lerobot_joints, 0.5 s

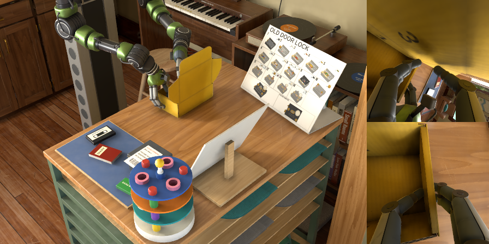R joints -17 -4 89 27 -58 86, 516 -89 26, 44 -17 -88, 1 -98 20, 4, tips 0 -14 143, 12 8 145, -12 6 144. L joints -17 -2 86 99 -32 75, 581 -41 144, 55 -53 -64, 39 -52 76, 35, tips 0 20 145, 12 -21 147, -12 -43 150. Torso joints 788. Base. Camera 1784 -1127 1160, -59 54 -60, 69 72 -4
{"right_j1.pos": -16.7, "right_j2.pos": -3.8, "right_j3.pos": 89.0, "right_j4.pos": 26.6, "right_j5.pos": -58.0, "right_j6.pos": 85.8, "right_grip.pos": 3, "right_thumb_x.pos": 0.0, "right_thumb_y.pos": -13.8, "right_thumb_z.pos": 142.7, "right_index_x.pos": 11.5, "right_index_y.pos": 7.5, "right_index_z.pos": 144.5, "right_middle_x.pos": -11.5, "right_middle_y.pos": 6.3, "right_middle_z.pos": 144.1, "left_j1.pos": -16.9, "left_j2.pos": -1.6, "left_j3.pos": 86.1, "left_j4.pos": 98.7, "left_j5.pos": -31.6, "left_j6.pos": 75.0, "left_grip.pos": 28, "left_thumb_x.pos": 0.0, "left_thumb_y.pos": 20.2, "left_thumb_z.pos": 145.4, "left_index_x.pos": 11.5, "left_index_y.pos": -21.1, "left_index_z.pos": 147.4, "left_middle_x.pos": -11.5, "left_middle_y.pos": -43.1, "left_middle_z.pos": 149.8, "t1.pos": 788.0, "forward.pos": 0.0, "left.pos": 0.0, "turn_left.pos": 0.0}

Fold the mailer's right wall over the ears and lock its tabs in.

{"right_j1.pos": -7.0, "right_j2.pos": 5.5, "right_j3.pos": 78.6, "right_j4.pos": 32.2, "right_j5.pos": -63.6, "right_j6.pos": 72.1, "right_grip.pos": 0, "right_thumb_x.pos": 0.0, "right_thumb_y.pos": -6.4, "right_thumb_z.pos": 140.5, "right_index_x.pos": 11.5, "right_index_y.pos": -5.7, "right_index_z.pos": 138.0, "right_middle_x.pos": -11.5, "right_middle_y.pos": -4.6, "right_middle_z.pos": 139.3, "left_j1.pos": -7.8, "left_j2.pos": -5.1, "left_j3.pos": 97.9, "left_j4.pos": 73.7, "left_j5.pos": -54.6, "left_j6.pos": 86.8, "left_grip.pos": 17, "left_thumb_x.pos": 0.0, "left_thumb_y.pos": 19.5, "left_thumb_z.pos": 145.5, "left_index_x.pos": 11.5, "left_index_y.pos": -18.8, "left_index_z.pos": 146.7, "left_middle_x.pos": -11.5, "left_middle_y.pos": -19.5, "left_middle_z.pos": 146.7, "t1.pos": 788.4, "forward.pos": 0.0, "left.pos": 0.1, "turn_left.pos": 0.0}
